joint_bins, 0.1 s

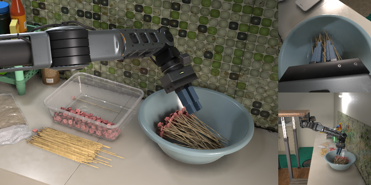R joints 65 97 -117 56 -116 89 114, 750 -620 148, -37 -66 -66, -87 50 -2, 14. Torso joints 241. Camera -210 -782 794, 80 28 -53, 36 -93 5

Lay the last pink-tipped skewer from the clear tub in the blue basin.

130 133 132 143 133 135 134 38 128
